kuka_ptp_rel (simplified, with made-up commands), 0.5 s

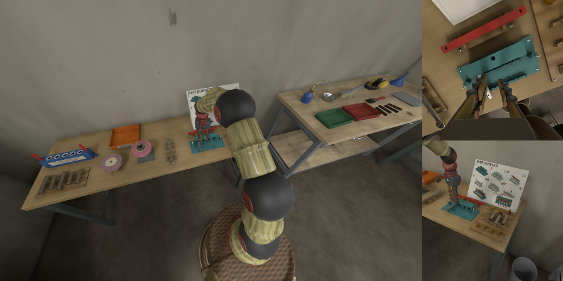R joints 2 17 38 75 1 50 24, 649 -16 77, -1 1 -100, -44 -90 0, 28. Torso joints 213. Camera 49 165 841, 58 -23 -78, -36 -93 0

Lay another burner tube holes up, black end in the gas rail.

PTP_REL {A1 8.67, A2 2.11, A3 -1.68, A4 -2.13, A5 -0.54, A6 1.22, A7 51.04}
